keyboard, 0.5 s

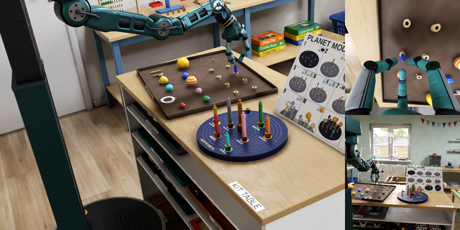R 186 673 1750, 0 100 0, -99 0 11, 25, tips 0 -21 152, 18 10 152, -18 10 152. Base. Camera 755, -6 46 89, 99 12 0

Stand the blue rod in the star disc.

> f16
